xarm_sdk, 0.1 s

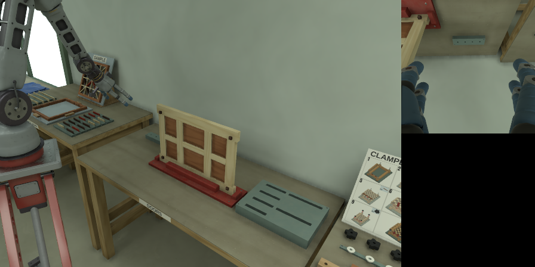R 428 -438 355, 24 -55 -80, 92 40 0, 126, tips 18 -74 147, 18 75 146, -18 74 146, -18 -74 147. Base. Camera -993 -146 872, 79 -42 -45, -46 -89 1
arm.set_servo_cartesian([428.0, -438.0, 355.3, -179.8, 37.0, 113.6])
arm.set_gripper_position(850)
arm.move_thumb(18.2, -73.6, 146.5)
arm.move_index(18.4, 74.5, 146.4)
arm.move_middle(-18.4, 74.1, 146.4)
arm.move_ring(-18.4, -74.0, 146.6)
base.move(0.0, 0.0, 0.0)

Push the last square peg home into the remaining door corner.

finish()
